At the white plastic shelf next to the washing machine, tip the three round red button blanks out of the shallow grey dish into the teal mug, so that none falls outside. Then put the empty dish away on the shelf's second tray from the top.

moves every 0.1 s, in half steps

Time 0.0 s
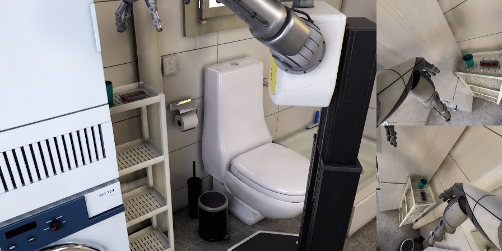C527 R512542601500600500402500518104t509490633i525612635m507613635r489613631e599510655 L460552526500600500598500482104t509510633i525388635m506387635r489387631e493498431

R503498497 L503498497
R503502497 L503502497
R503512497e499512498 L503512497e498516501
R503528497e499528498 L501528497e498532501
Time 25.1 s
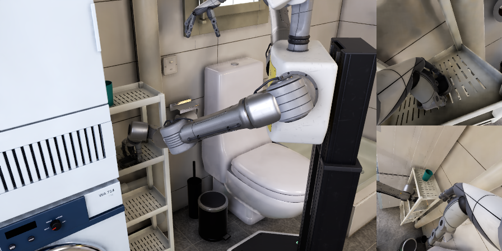C527 R513575601500600500402500518104t509490633i525612635m507613635r489613631e599543655 L431714592505600508561503421032t514479633i527407637m505456621r487408634e488636496

hold
hold
L505498496
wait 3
Lt499508501i500493500r500489500
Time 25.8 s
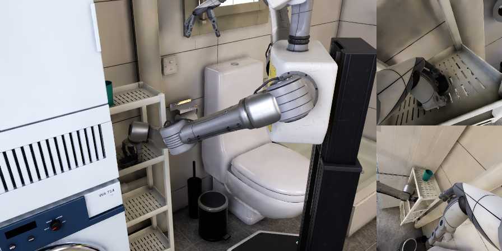C527 R512575601500600500402500518104t509490633i525612635m507613635r489613631e599543655 L431714592505600508561504421032t514479633i527407637m505456621r487408634e488636496

Lt498513500i500490499r500487499
Lt498514500i500488498r500487499
Lt499507500i499495499r500495499
Lt500500501i498500500r501501499
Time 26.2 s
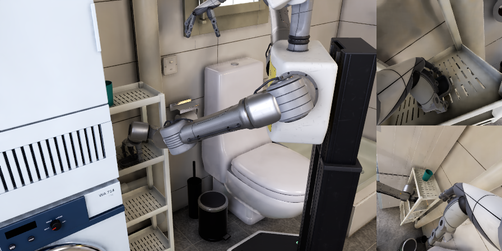C527 R513575601500600500402500518104t509490633i525612635m507613635r489613631e599543655 L431714592505600508561504421050t512492633i527395635m505456621r487394633e488636496

Li498503500
Lr501503499
Lt500499500
hold
hold
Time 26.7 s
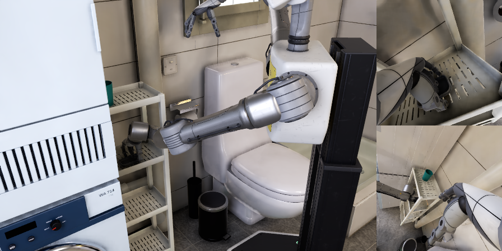C527 R513575601500600500402500518104t509490633i525612635m507613635r489613631e599543655 L431714592505600508561503421046t512489634i525398635m505456621r488398632e488636496

L503478497505500502500
L504460494511500506500
L506452489520502511500
L514452481524504511500
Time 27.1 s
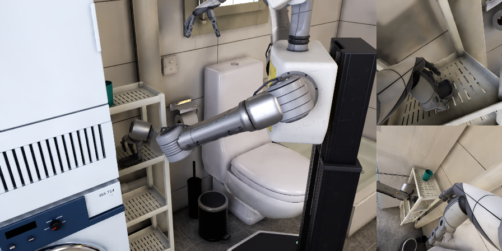C527 R512575601500600500402500518104t509490633i525612635m507613635r489613631e599543655 L432707591499598517560514421046t512489634i525398635m505456621r488398632e485638487

L525450461528506510500
L537450439530506509500
L547460421527506506500
L554470414520506502500
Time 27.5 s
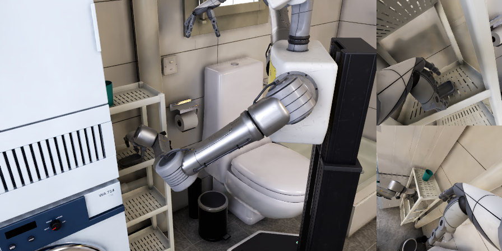C527 R513575601500600500402500518104t509490633i525612635m507613635r489613631e599543655 L439697579495594535556532423046t512489634i525398635m505456621r488398632e487648463

L555474411517506499500
L553472410515508500500e523512386
L544464414513506501500e518496394
L533460419511506500500e512484406
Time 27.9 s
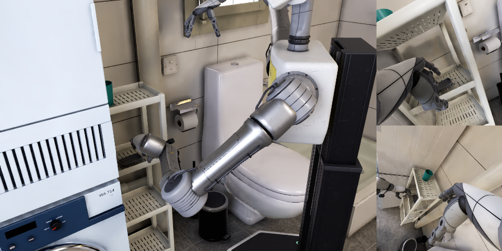C527 R513575601500600500402500518104t509490633i525612635m507613635r489613631e599543656 L448691562495590544553540425046t512489634i525398635m505456621r488398632e492652440

L517458434508504499500e503474425
L507460449e496468445
L501474471
L501488487
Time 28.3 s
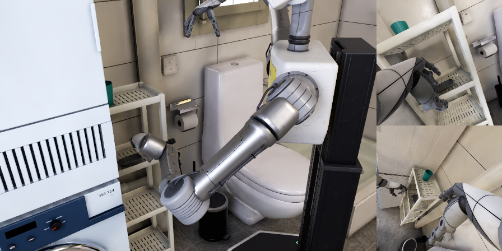C527 R513575601500600500402500518104t509490633i525612635m507613635r489613631e599543656 L449684553496588547552542425046t512489634i525398635m505456621r488398632e493647428

hold
hold
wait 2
L502500499
L500500500
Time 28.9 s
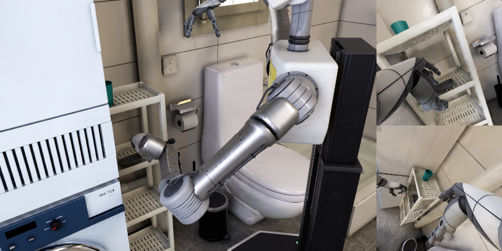C527 R513575601500600500402500518104t509490633i525612635m507613635r489613631e599543656 L449684553496588547552542425046t512489634i525398635m505456621r488398632e492647427

hold
hold
L501498497
hold
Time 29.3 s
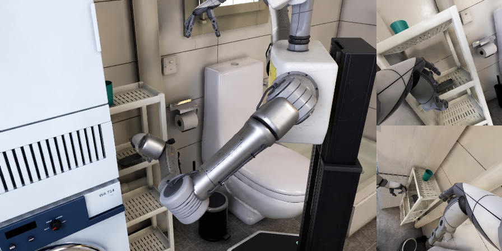C527 R512575601500600500402500518104t509490633i525612635m507613635r489613631e599543656 L449684553496588547552542425046t512489634i525398635m505456621r488398632e492647427

hold
hold
hold
hold
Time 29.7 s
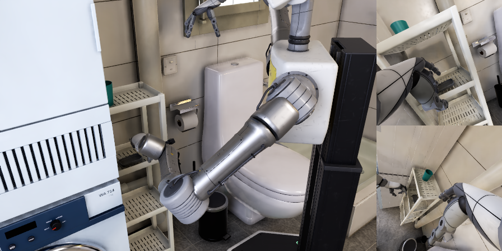C527 R513575601500600500402500518104t509490633i525612635m507613635r489613631e599543656 L449684553496588547552542425046t512489634i525398635m505456621r488398632e492647427

done
